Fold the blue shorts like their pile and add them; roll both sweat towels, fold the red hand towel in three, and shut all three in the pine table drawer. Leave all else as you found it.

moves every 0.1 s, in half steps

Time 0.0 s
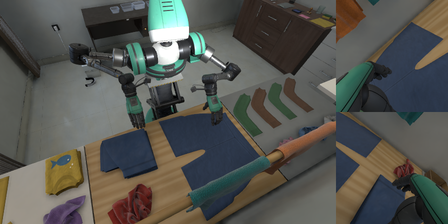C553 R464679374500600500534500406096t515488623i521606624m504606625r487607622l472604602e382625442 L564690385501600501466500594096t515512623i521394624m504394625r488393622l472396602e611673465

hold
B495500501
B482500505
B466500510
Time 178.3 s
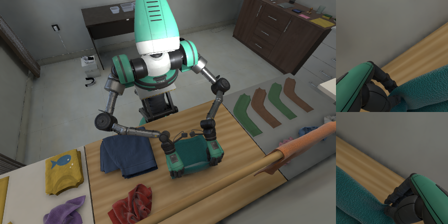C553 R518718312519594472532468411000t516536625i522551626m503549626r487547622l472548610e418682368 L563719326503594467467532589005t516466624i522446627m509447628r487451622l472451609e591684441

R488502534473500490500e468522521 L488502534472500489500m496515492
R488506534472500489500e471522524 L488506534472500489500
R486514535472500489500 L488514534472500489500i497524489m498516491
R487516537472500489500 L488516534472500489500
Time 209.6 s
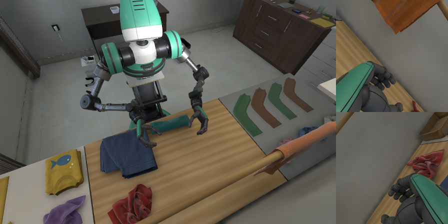C553 R487679341591514461459516410040t515519624i521574625m504575625r488575622l473577609e380694414 L538679356444513418418484554041t515481624i521426625m504425625r488425622l473423610e566696486

B502502501
B506509503
B512519506
B519530508
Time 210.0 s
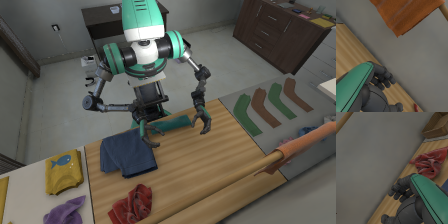C553 R494679341592513462460516410040t515519624i521574625m504575625r488575622l473577609e385694412 L544678356445514418417485553041t515481624i521426625m504425625r488425622l473423610e570696486

L510504500 B525539511
B530547513
B533551515
R503498500 B535554516
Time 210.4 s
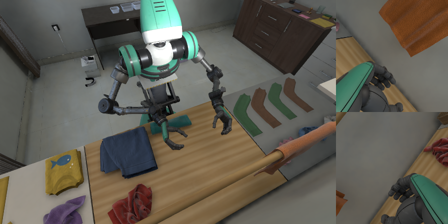C553 R521679338593514465463516408040t515519624i521574625m504575625r488575622l473577609e410694406 L570679356448513416415484550041t515481624i521426625m504425625r488425622l473423610e593696487

B535556517
B535555517
B533552515
B530547514
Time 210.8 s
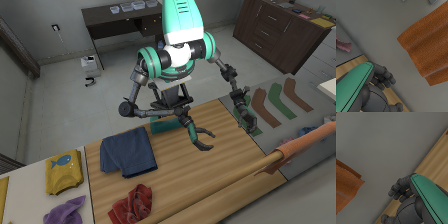C553 R560679337594514470468516407040t515519624i521574625m504575625r488575622l473577609e442694400 L608679357452513413413484546041t515481624i521426625m504425625r488425622l473423610e620696489

B526541512
B521532510
B515522507
B508512504
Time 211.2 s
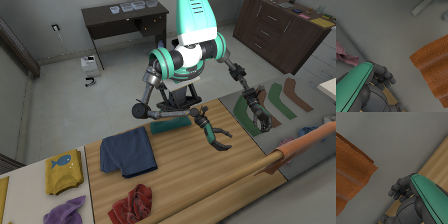C553 R579679338595514472470516406040t515519624i521574625m504575625r488575622l473577609e461694396 L627679359454513412411484544041t515481624i521426625m504425625r488425622l473423610e637696491

hold
hold
hold
hold
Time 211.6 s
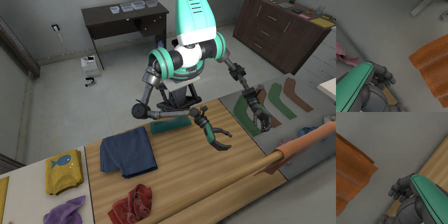C553 R578679338595513472471516406040t515519624i521574625m504575625r488575622l473577609e462694396 L626679359454513412411484544041t515481624i521426625m504425625r488425622l473423610e638696491

hold
hold
hold
hold
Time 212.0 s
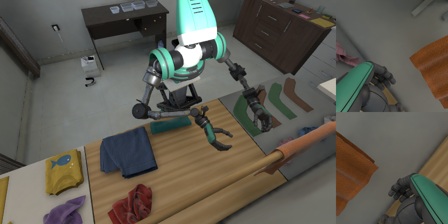C553 R578679338595514473471516406040t515519624i521574625m504575625r488575622l473577609e463694396 L626679359454513412411484543041t515481624i521426625m504425625r488425622l473423610e638696491

hold
hold
R506500491 L503500490
R510502480497500500500 L504500482497500500500
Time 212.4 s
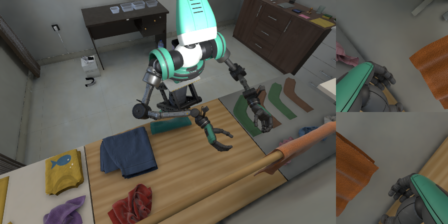C553 R579679336595513473471516406040t515519624i521574625m504575625r488575622l473577609e463694396 L627679358454513412411484544041t515481624i521426625m504425625r488425622l473423610e638696490

R515502467495500496500 L507498470493500498500
R519502459493500498500 L512500462493500498500
R521502455493500498500 L514500458495500496500
R521502455493500498500e527500490 L514498458495500496500
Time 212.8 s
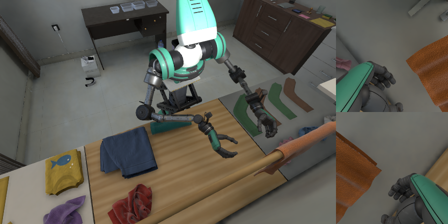C553 R583680328596510472471512405040t515519624i521574625m504575625r488575622l473577609e469695395 L629679349454510412411488544041t515481624i521426625m504425625r488425622l473423610e636697484

R520500456493500498500e529498489 L512498456493500498500
R518500454493502498500e530500490 L514496458493500498500
R518502454495502496500e532500493 L514496458493500498500
R518500454494500495500e532500493 L515496457493498498500
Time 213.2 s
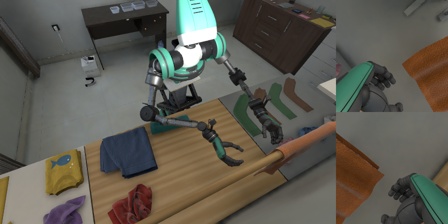C553 R588680318596507472471508405040t515519624i521574625m504575625r488575622l473577609e475695393 L632678340454506411411492545041t515481624i521426625m504425625r488425622l473423610e633695477

R517500455493500498500e534498492 L515496457493498498500
R518500454493500498500e537498493 L517498455493500498500
R519496451492500496500e541496492 L519492451492500496500
R518492450492502496500e543494491 L519490449492498496500
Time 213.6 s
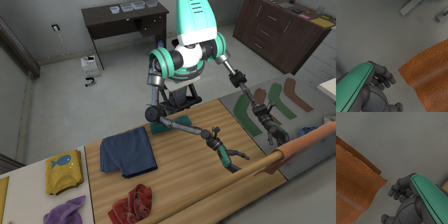C553 R592679307596503472472503404040t515519624i521574625m504575625r488575622l473577609e483694391 L636677330454503411411497546041t515481624i521426625m504425625r488425622l473423610e630692468

R515486457492502496500e537492490 L515486457493498498500
R512478469493500498500e528488491 L510478470493500498500
R507464482e513482488 L507464482
R501450492e503474483 L504452492
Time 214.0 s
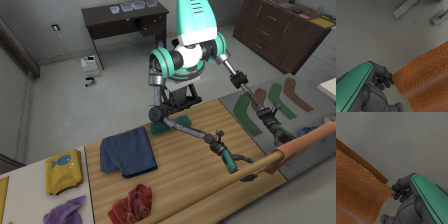C553 R594673301596500472472500404040t515519624i521574625m504575625r488575622l473577609e489692389 L638671324454500411411500546041t515481624i521426625m504425625r488425622l473423610e628687460

R499452498e495476484 L502452499
R500458500e495478486 L500458500
R500472500e497484490 L500472500
R500478500e498490494 L500478500
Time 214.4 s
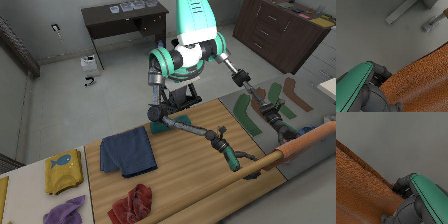C553 R594666301596500471471500404040t515519624i521574625m504575625r488575622l473577609e488687386 L638663323455500411411500545041t515481624i521426625m504425625r488425622l473423610e631683459

Re499494498
L498494501
R498498501
hold
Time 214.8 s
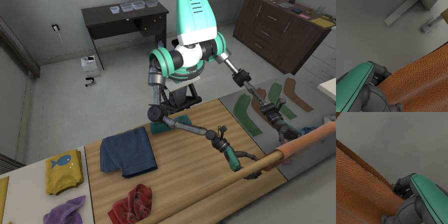C553 R594665301596500472472500404040t515519624i521574625m504575625r488575622l473577609e488686385 L638662324455500411411500545041t515481624i521426625m504425625r488425622l473423610e631682459

hold
Rt500504500i500496500m500496500r500495500l500496500 Lt500496500i500505500m500505500r500505500l500502500
Rt500505500m500495500 Lt500495500l500503500
Ri500496500r500495500l500496500 Li500505500m500505500r500505500
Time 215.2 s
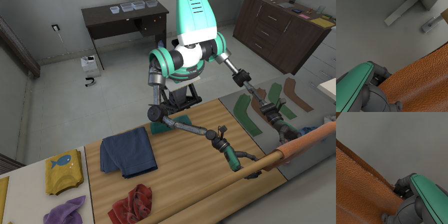C553 R594665301596500472472500404033t515523624i521571625m504571625r488571622l472574609e488686385 L638662324455500411411500545033t515478624i521430625m504430625r488429622l473425610e631682459

Rt500504500i500496500m500495500r500495500l500495500 Lt500496500i500505500m500505500r500505500l500503500
R500500500t500504500i500496500m500495500r500495500l500495500 Lt500496500i500505500m500505500r500505500l500503500
Ri500496500m500495500r500495500l500495500 Lt500496500i500505500m500505500r500505500l500503500
Rt500504500i500496500m500495500r500494500l500495500 Lt500496500i500506500m500505500r500505500l500504500
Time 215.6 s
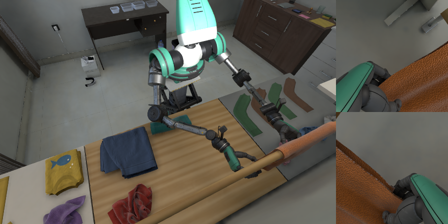C553 R594665301596500472472500404024t515527624i521566625m504565625r488565622l472568609e488686385 L638662324455500411411500545023t515473624i521435626m504435625r488435622l473428610e631682459

Rt500504500i500496500m500495500r500495500l500495500 Lt500496500i500505500m500505500r500505500l500504500
Rt500504500i500495500m500495500r500494500l500495500 Lt500496500i500506500m500505500r500505500l500504500
Rt500504500i500495500m500495500r500494500l500494500 Lt500496500i500506500m500505500r500505500l500505500
Rt500504500i500495500m500495500r500494500l500494500 Lt500496500i500506500m500505500r500505500l500505500
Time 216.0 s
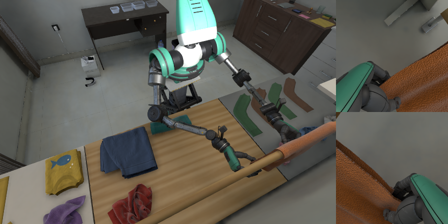C553 R594665301596500472472500404013t515531624i521561625m504559625r488558622l472561609e488686385 L638662324455500411411500545012t515469624i521443626m504442626r488441622l473434610e631682459

Rt500504500i500495500m500495500r500494500l500494500 Lt500496500i500506500m500505500r500505500l500506500
Rt500505500i500495500m500495500r500494500l500494500 Lt500495500i500506500m500506500r500505500l500506500
Rt500505500i500495500m500495500r500494500l500494500 Lt500495500i500506499m500506500r500505500l500506500
Rt499505500i500494500m500495500r500494500l501494500 Lt500495500i500507498m500506500r500505500l500506499
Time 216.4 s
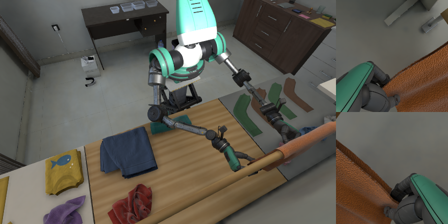C553 R594665301596500472472500404003t516536625i521556626m504553625r488550622l472554610e488686385 L638662324455500411411500545001t515465625i521448626m504448626r488447622l473441610e631682459

Rt499505500i500494500m500495500l501494500 Lt500495500m500506500r500505500l500506499
Rt500506500i500493499m500494500 Lt500493500r500505500l500506500
Rt500508499i500492498 Lt500493498i499504499m500502499l500507500
Rt501515496i499490497m500495498 Lt502478492i498512495m501506496
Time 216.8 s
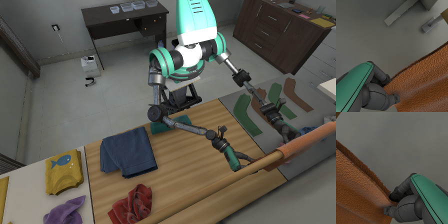C553 R594665301596500472472500404001t515536626i522553626m504550627r488547622l473549610e488686385 L638662324455500411411500545000t515464626i521449626m504451626r488452622l472449609e631682459

Rt503529488i498483493m501491495 Lt504466484i497520491m501511494
Rt505541479i497476489m501488492 Lt505461480i497522489m501512493
Rt505541479m502488493
hold
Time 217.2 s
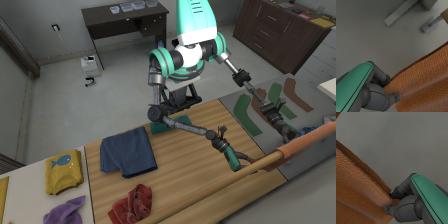C553 R594665301596500472472500404000t514538625i521554627m502549626r488547622l473549610e488686385 L638662324455500411411500545000t516462625i522450626m504452626r488453622l473451609e631682459

Lm501511494
hold
hold
hold
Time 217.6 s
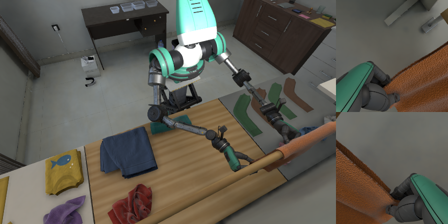C553 R594665301596500472472500404000t512539625i522552626m501550626r488547622l473549610e488686385 L638662324455500411411500545000t516462625i522450626m504452626r488453622l473451609e631682459

hold
hold
hold
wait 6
R493500515501502502500 L496502515503500500500
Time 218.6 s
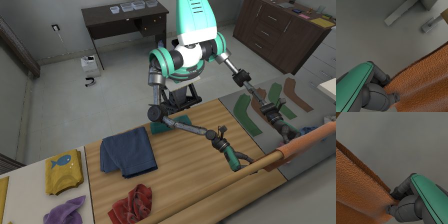C553 R594665301596500471471501404000t512539625i522552626m501550626r488547622l473549610e488686385 L638662324455500411411500545000t516462625i522450626m504452626r488453622l473451609e631682459

R488500534504502502500 L493504530507500502500
R482502553510502503500 L490508547508502504500
R476504565511502504500e453506507 L485512558511504504500
R474508569512502506500e450504507 L483516562512504506500
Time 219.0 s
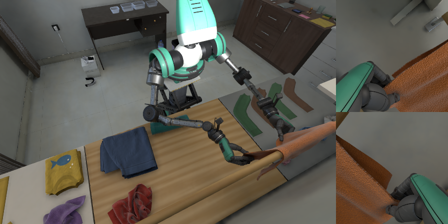C553 R589666313595505469469506405000t512539625i522551626m501550626r488547622l473549610e481688387 L635665334454505412411494546000t516462625i522450626m504452626r488453622l473451609e635685467

R475510571514502505500e456504508 L483518562514504505500e532506556
R475514568518502507500 L482522560518502507500e533496555
R477516567522500509500 L484524559522502509500e532488551
R476524565524500509500 L485526558524504509500
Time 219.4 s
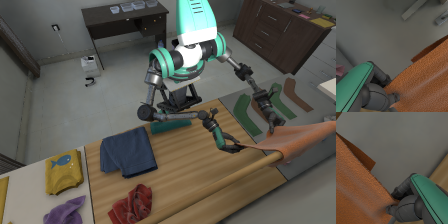C553 R584670327594514470467517407000t512539625i522551626m501550626r488547622l473549610e472688389 L632670347452514413413483546000t516462625i522450626m504452626r488453622l473451609e642686479

R477528564527502510500 L484530556527504510500
R478532561528502511500 L484532556528504511500
R478534561528502511500 L484534556528504511500
R478536561528500511500e482498506 L483534555529504509500
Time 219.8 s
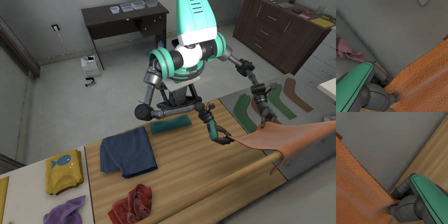C553 R579677340592527472464533413000t512539625i522551626m501550626r488547622l473549610e468689390 L629678359449527418416467542000t516462625i522450626m504452626r488453622l473451609e647683487

R478536561527500510500e484496505 L482534556529502509500
R477534559527500510500e485498503 L480534557528502511500
R477534559528500511500e491502504 L480534557528502511500
R478534558528500511500e494502505 L480534557528502511500
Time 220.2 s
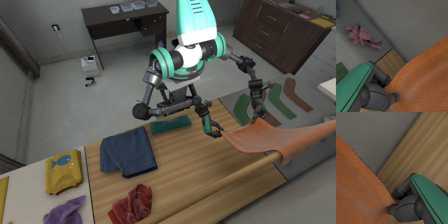C553 R575684352590538478461545420000t512539625i522551626m501550626r488547622l473549610e465689391 L625684370446538425418455536000t516462625i522449626m504452626r488453622l473451609e649680494

R478534558528500511500e492502506 L478534558530500510500
R478536558528500511500 L477536559529500509500
R478536558528500511500 L477536559527502510500
R478536558530500510500 L478536558528502511500
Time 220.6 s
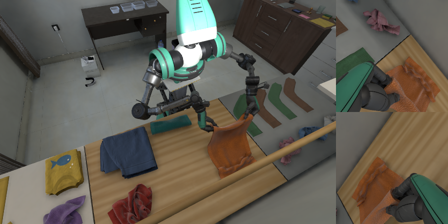C553 R570694366586549487456559432000t512539625i522550626m501550626r488547622l473549610e463690393 L619694385442549435423441524000t516462625i522449626m504453626r488453622l473451609e651678500

R480536557530498510500 L480536557530500510500
R482538556528498511500 L480538554530500510500
R480540554528500511500e495506506 L479540553530502510500e503490515
R479540553528500511500 L479540553528502511500
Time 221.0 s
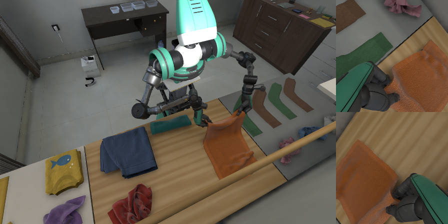C553 R565702378582557499452568445000t512540625i522550626m501550626r488547622l473549610e462692395 L615702397438557446428432510000t515462625i522449626m504453626r488453622l473451609e652677504

R479542553530500510500 L482540553530500510500
R480540554530498510500 L480542554531500512500
R480540554529498513500 L480542554530500510500
R479540555528500511500 L480540554527502510500
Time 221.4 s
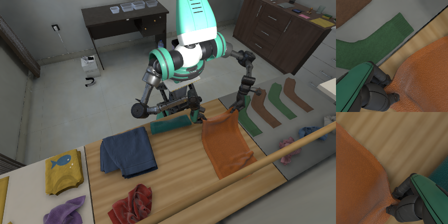C553 R561711390577563512446574461000t512540625i522550626m501550626r488547622l473549610e461695398 L611711409434562459433426495000t515462625i523449626m504453626r488453622l473451609e652676507

R479538555527500510500 L480538554527502510500
R480534550523500508500 L481534551524500509500
R482528543519500509500 L483530545520500507500
R486522535515500507500 L488522534514500505500
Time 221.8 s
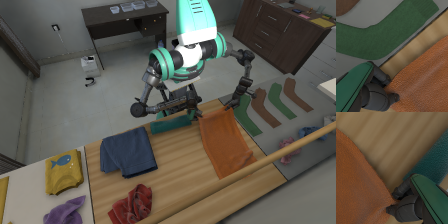C553 R557718401574564522441576473000t512540625i522550626m501550626r488547622l473549610e458698402 L607718419430564469438423483000t515462625i523449626m504453626r488453622l473451609e651677510

R491514524511498504500 L491516524510502503500
R497508512 L495506514506502501500
L498502504503500500500
R500500500
